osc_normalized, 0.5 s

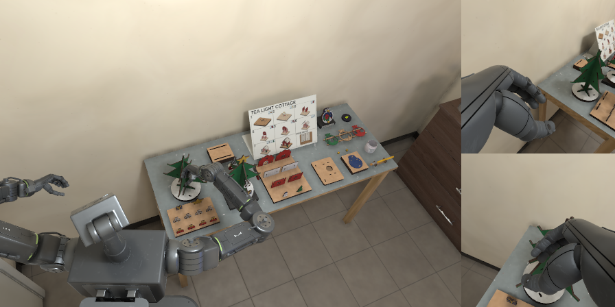R 509 -146 1094, -21 47 -86, 92 38 -2, 26, tips 13 20 105, 17 59 106, 4 59 105, -10 59 102, -23 60 92. L 372 313 1219, -6 -64 -76, -100 9 0, 27, tips 13 -20 105, 18 -59 106, 4 -59 105, -10 -59 102, -23 -61 92. Base. Camera -323 -280 2436, 59 -4 -80, 0 -100 5

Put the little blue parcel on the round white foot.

[0.014, 0.052, -0.032, 0.018, 0.005, -0.008, 0.35, 0.000, 0.000, 0.000, 0.000, 0.000, 0.000, 0.000, 0.000, 0.000, 0.000, 0.000, 0.000, 0.000, 0.000, 0.000, -0.002, 0.003, 0.000, 0.000, 0.000, 0.000, 0.34, 0.000, 0.000, 0.000, 0.000, 0.000, 0.000, 0.000, 0.000, 0.000, 0.000, 0.000, 0.000, 0.000, 0.000, 0.000, 0.000, 0.000, 0.000]
